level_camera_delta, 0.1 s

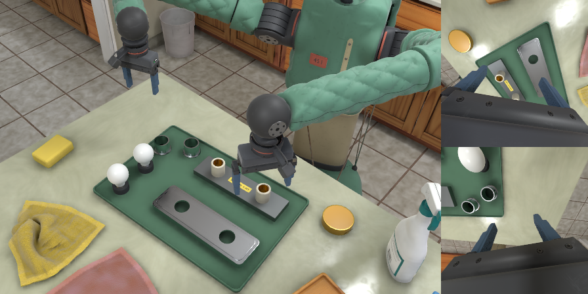R -233 819 1067, 0 100 0, -92 0 40, 78. L 96 789 662, 1 100 0, -98 1 -21, 110. Camera 1004, 0 71 70, 100 0 0

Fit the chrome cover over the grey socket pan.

R521538466499501500492 L458535509500479501500
